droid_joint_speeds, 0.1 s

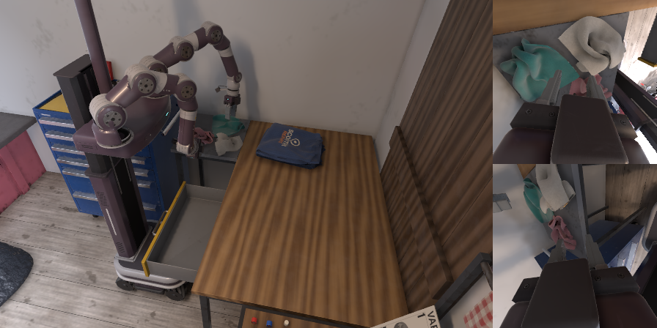R joints -44 56 44 91 -40 -58 82, 255 170 907, 0 76 -64, -1 -64 -76, 40. L joints 46 64 -3 97 9 31 -73, 350 462 950, -6 -17 -98, -32 -93 18, 50. Torso joints 873. Base. Camera 696 -1040 1865, -12 76 -64, 98 19 3

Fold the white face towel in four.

[-0.01, -0.01, 0.02, 0.02, 0.02, -0.02, -0.02, 0.58, 0.01, -0.03, 0.01, 0.04, 0.01, -0.03, -0.02, 0.47, 0.000, 0.178, 0.024, -0.01]
